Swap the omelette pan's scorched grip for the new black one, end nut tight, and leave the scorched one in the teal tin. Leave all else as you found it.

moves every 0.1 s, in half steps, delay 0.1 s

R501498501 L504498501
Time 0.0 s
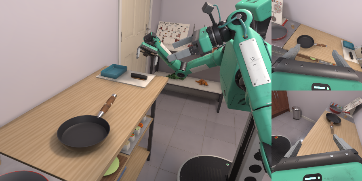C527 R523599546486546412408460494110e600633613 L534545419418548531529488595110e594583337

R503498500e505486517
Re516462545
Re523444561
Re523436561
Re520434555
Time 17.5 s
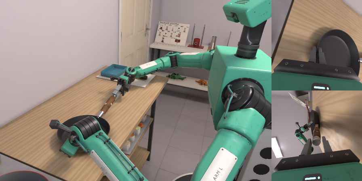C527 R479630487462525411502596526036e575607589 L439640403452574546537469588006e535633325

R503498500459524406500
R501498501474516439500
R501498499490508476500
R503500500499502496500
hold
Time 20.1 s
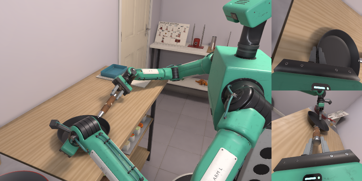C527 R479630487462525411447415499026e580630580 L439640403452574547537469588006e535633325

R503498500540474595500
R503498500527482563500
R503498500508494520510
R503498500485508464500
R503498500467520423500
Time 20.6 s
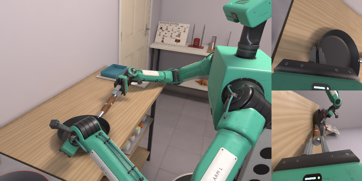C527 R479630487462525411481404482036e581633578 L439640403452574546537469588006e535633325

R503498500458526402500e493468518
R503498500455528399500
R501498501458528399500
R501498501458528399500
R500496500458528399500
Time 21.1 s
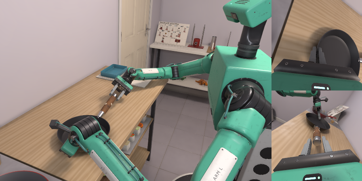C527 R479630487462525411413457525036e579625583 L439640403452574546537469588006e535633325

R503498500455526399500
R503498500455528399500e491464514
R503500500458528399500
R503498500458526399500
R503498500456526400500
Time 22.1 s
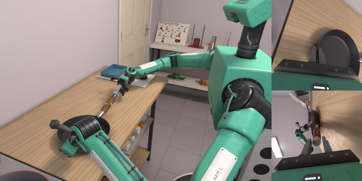C527 R479630487462525411511597522036e575605590 L439640403452574546537469588006e535633325

R501498501459526406500
R503498500474516439500
R503498500492504483481
R501498499515490536500
R503500500533478577500
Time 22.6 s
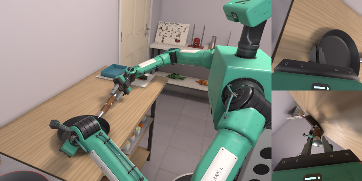C527 R479630487462525411546589505026e574601590 L439640403452574546537469588006e535632325

R503498500542474598500e507540493
R503498500544472602500
R503498500544472602500
R503498500542472601500
R503498500542472601500e507540487
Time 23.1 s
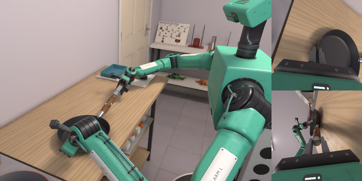C527 R479630487462525411456580541026e577612588 L439640403452574546537469588006e535633325

R503498500542472601500
R503498500542472601500
R503498500542472601500
R503498500542472601500
R503498500542472601500e503536483
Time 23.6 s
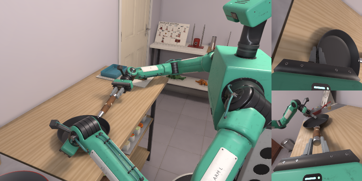C527 R479630487462525411408496538026e579621585 L439640403452574546537469588006e535632325

R503498500542472601500
R503498500544472602500
R503498500544472602500
R503498500542472601500
R501498501542472601500e500528480
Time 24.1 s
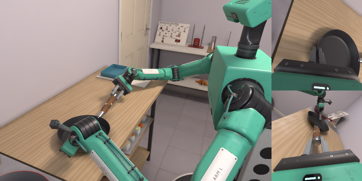C527 R479630487462525411447415499026e581630580 L439640403452574546537469588006e535633325

R500498500540474595500
R501498499527482563500
R503498500508494520510
R503498500485510464500
R503498500467520423500
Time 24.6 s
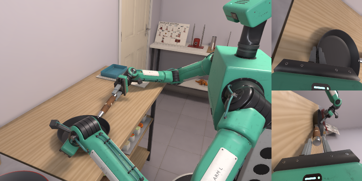C527 R479630487462525411480404482036e581633578 L439640403452574546537469588006e535633325

R503498500459526403500
R501498501458528399500
R503498500456528398500e491466517
R500498500455528399500
R501498501456528400500
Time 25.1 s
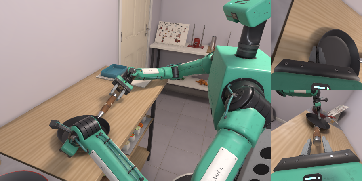C527 R479630487462525411413457525036e580625583 L439640403452574546537469588006e535633325

R503498500458528399500
R503498500458526399500e490462515
R501498499455526399500
R501498501455528399500
R503498500458528399500
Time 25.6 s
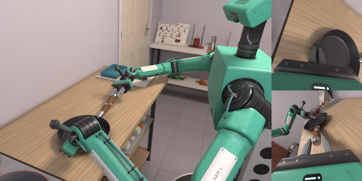C527 R479630487462524411427552545036e578616587 L439640403452574546537469588006e535633325

R503498500458528399500
R501498499458526399500
R503498500458526399500e486456508
R501498501458528399500
R501498501458528399500
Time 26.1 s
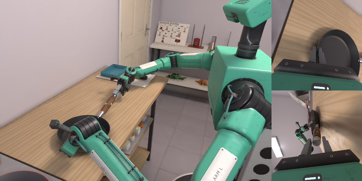C527 R479630487462525411511597522036e575605590 L439640403452574546537469588006e535633325

R503498500459526406500
R503498500474516439500
R503498500490506476500
hold
R501498499500500500500
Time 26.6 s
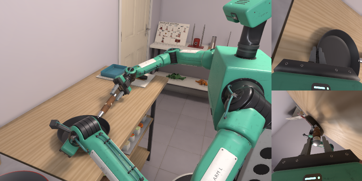C527 R479630487462525411555583500036e574600590 L439640403452574546537469588006e535633325

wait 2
R503498500518490541481
R503498500534478581500
R503498500542472601500
R501498501542472601500
R503498500542472601500e507540490
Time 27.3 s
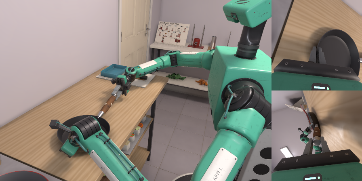C527 R479630487462525411502597526026e576608589 L439640403452574546537469588006e535633325

R503498500544472602500
R503498500544472602500
R503498500542472601500
R503498500542472601500
R503498500542472601500
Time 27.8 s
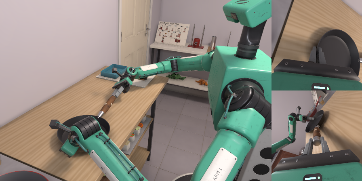C527 R479630487462525411422543545026e578618586 L439640403452574546537469588006e535633325

R503498500542472601500e506536483
R503498500542472601500
R503496500542472601500
R503496500542472601500
R503496500542472601500
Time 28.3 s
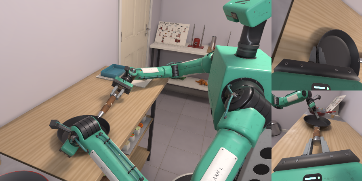C527 R479630487462525411417449521026e580627582 L439640403452574547537469588006e535632325

R503498500544472602500e502530482
R503498500542472601500
R503498500540474595500
R503498500526482561500
R503498500508494520510
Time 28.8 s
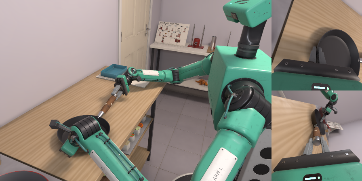C527 R479630487462524411487403479026e581634578 L439640403452574547537469588006e535633325

R503498500485508464500
R503498500467520423500
R501496501459526403500e493468518
R501498501458528399500
R501498501456528398500
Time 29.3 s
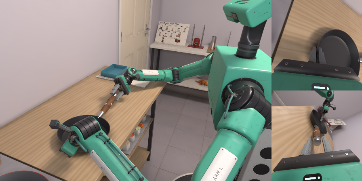C527 R479630487462525411440420503036e580629581 L439640403452574546537469588006e535633325

R503500500455528399500
R503498500456528400500
R503498500456526400500e490464515
R503498500458526399500
R503498500458528399500
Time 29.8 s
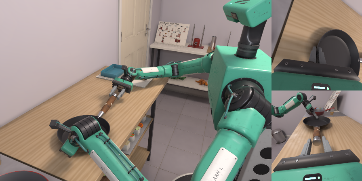C527 R479630487462524411408505540036e579620585 L439640403452574546537469588006e535633325

R501498499458528399500
R501498501458528399500
R501498501458528399500
R503498500455528399500
R503498500456528400500
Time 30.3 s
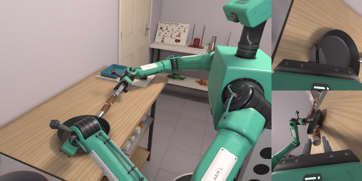C527 R479630487462525411465585539036e577610589 L439640403452574546537469588006e535633325

R503498500458526399500
R503498500458526399500
R501500499459526406500
R500498500474518439500
R503498500493504482481e494488500
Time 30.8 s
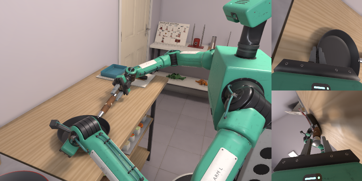C527 R479630487462524411551586502036e575601590 L439640403452574546537469588006e535633325

R503498500515490536500
R503498500533478577500
R503498500542474598500
R503498500544472602500
R503498500544472602500
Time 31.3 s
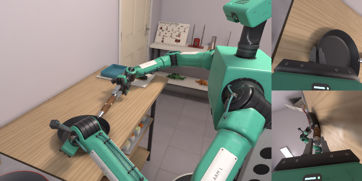C527 R479630487462525411502597526026e576608589 L439640403452574547537469588006e535633325

R501498501544472602500e506538489
R503498500542472601500
R503498500542472601500
R503498500542472601500
R503498500542472601500
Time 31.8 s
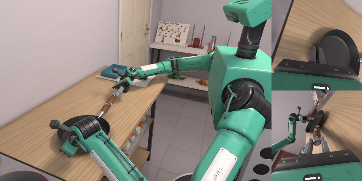C527 R479630487462525411422543545026e579618586 L439640403452574546537469588006e535633325

R503498500542472601500
R503498500542472601500e505536482
R503498500542472601500
R503498500544472602500
R501498501544472602500
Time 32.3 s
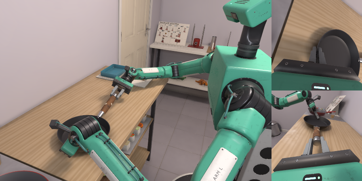C527 R479630487462525411417449521026e580628582 L439640403452574547537469588006e535633325

R501498501542472601500e500528480
R501498501542472601500
R503498500541474594500
R503498500526484561500
R503498500508494520510
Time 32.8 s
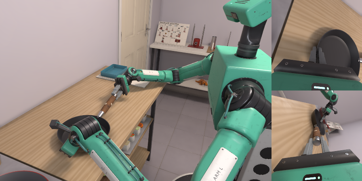C527 R479630487462525411486403479026e581634578 L440640403452574546537469588006e535632325

R503498500486508466500
R503498500467520423500
R500498500458526402500
R503500500456528398500
R503498500458528399500e491466520
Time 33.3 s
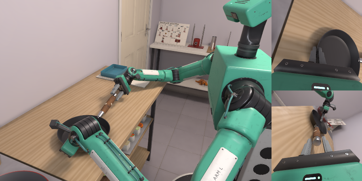C527 R479630487463525411440420503036e580630580 L439640403452574546537469588006e535632325

R503498500458528399500
R501496501456528400500
R501498499456528400500
R503498500458528399500
R501498501456528398500e488460514
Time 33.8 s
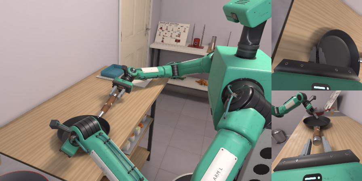C527 R479630487462525411409505540036e579621585 L439640403452574546537469588006e535633325

R503498500456526400500
R501498501456526400500
R503498500458528399500
R503498500458528399500
R501498499458528399500
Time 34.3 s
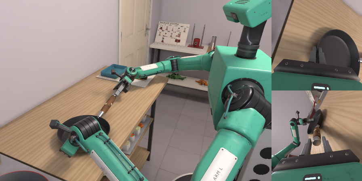C527 R479630487462525411465585539036e577611589 L439640403452574546537469588006e535633325

R500498500458528399500
R501498501458528399500
R503498500459526406500e487460504
R503498500474516439500
R503498500489506474500
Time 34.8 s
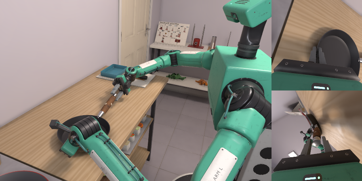C527 R479630487462525411551586502036e575601590 L439640403452574546537469588006e535633325

hold
hold
hold
R501498499518488541481
R501498499536478583500
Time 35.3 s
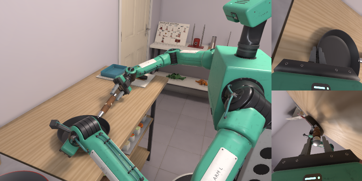C527 R479630487462525411553585501035e575601590 L439640403452574546537469588006e535633325

R503498500542472601500
R503498500542472601500
R503498500542472601500
R503498500542472601500
R503498500542472601500e503538486
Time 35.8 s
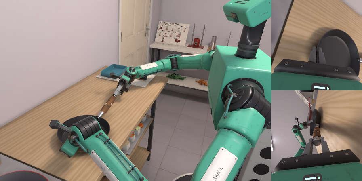C527 R479630487463525411456580541026e577613588 L439640403452574546537469588006e535633325

R503498500542472601500
R503498500542472601500
R503498500542472601500
R503498500542472601500
R503498500542472601500
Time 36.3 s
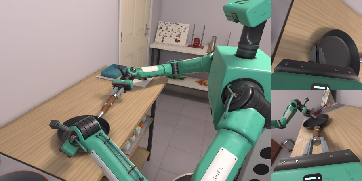C527 R479630487462525411408496538026e579623584 L439640403452574546537469588006e535633325

R503498500544472602500e502532482
R503498500544472602500
R503498500542472601500
R503498500542472601500
R501498501542472601500
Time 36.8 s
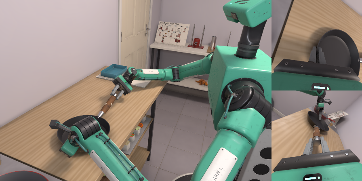C527 R479630487462525411447415499026e581632580 L439640403452574547537469588006e535633325

R501498501541474594500
R503498500527482563500
R503498500508494520510e496500499
R503498500485508464500
R503498500467520423500
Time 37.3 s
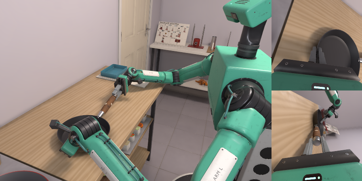C527 R479630487462524411481404482036e581634578 L439640403452574546537469588006e535633325

R501498501459526403500
R503498500458528399500
R503496500456528398500
R503498500456528398500
R501498501458528399500e491464517
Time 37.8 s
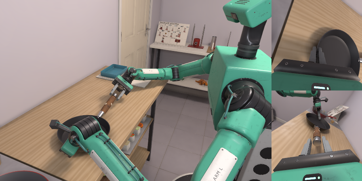C527 R479630487462525411413457525036e580627582 L439640403452574546537469588006e535633325

R501498499456528400500
R501498501456528400500
R503500500455526399500
R503498500456526398500e488460514
R503498500458528399500
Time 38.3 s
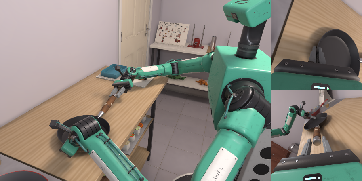C527 R479630487463524410427552545036e578618586 L439640403452574546537469588006e535633325

R501498501458528399500
R501498499458526399500
R500498500458526399500
R501498501458528399500
R503498500458528399500
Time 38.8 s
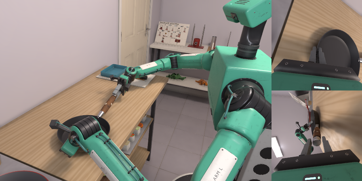C527 R479630487462525411511597522036e576607589 L439640403452574546537469588006e535633325

R503498500460526408500
R503498500474516439500
R503498500493504482481
R503498500515490536500
R501498499533480580500
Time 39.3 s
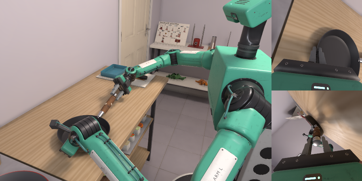C527 R479630487462525411546589506026e575603590 L439640403452574546537469588006e535633325

R503498500541474600500e509540492
R503498500544472602500
R503498500544472602500
R503498500542472601500
R503498500542472601500
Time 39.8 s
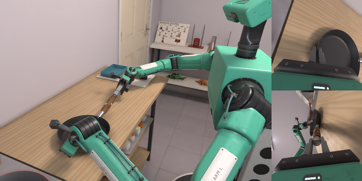C527 R479629487462525411456580541026e578613588 L439640403452574547537469588006e535633325

R503498500544472602500
R503498500544472602500
R501498499542472601500e503536483
R500498500542472601500
R503498500544472602500
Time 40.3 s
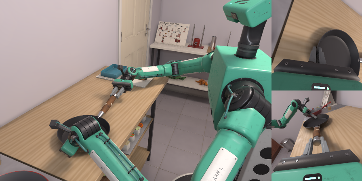C527 R479630487462525411407494537026e579623584 L439640403452574546537469588006e535633325

R503498500544472602500
R503498500540474595500
R503498503525484563500
R503498506511494526500
R506496509
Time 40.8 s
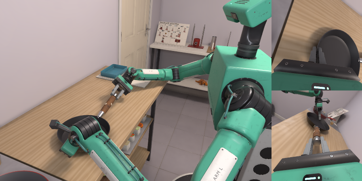C527 R479629488462525411428432512026e581630581 L439640403452574546537469588006e535633325

R507496510
hold
hold
hold
R504496507501500499500
R507496513506500497500
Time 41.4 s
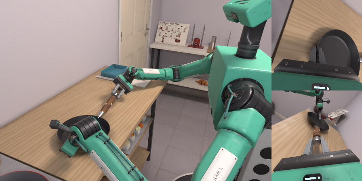C527 R480629489462525411428432511026e582629582 L439640403452574546537469588006e535633325

R510498519511502495500
R510502521519504490500
R508508520526506483500
R507512513531506481500
R505514511534506481500
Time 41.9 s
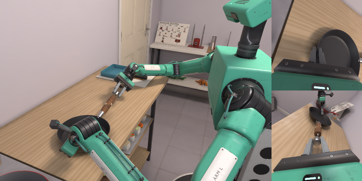C527 R482630494463542417422438504026e581619587 L439640403452574546537469588006e535633325

R507516510534506481500e469444508
R507514510534506481500
R505514511534506481500
R505514511534506481500
R507514513533508479500
